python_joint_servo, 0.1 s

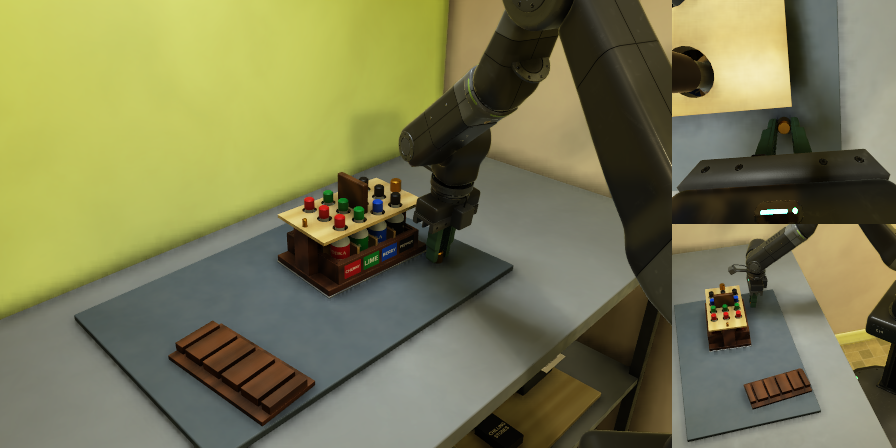R joints 60 55 75 3 42 -16, 308 -548 31, 9 -10 -99, -72 -70 0, 19. Torso joints 507. Base. Camera 396 431 621, 8 -87 -48, -100 -8 -2
arm.servo_j([1.049, 0.959, 1.306, 0.047, 0.740, -0.280])
arm.gripper.move(0.019)
torso.move(0.507)
base.move(0.000, 0.000, 0.000)

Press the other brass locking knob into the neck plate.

arm.gripper.move(0.000)
